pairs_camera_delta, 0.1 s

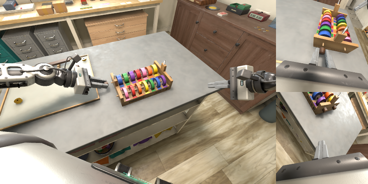R 305 -27 475, -46 2 89, -1 -100 1, 0. L -152 -37 518, 75 10 65, 40 72 -56, 19. Base. Head 18 52. Camera 428, 0 -62 -79

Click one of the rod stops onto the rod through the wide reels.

R: position x=-40 y=-30 z=+32 rotation rx=+1.5 ry=-2.7 rz=-3.9 | L: position x=+0 y=+0 z=+0 rotation rx=+0.0 ry=+0.0 rz=+0.1 grip=-19 | base forward=+0 left=+0 turn_left=+0.0 | head pan=-0.1 tilt=+0.0
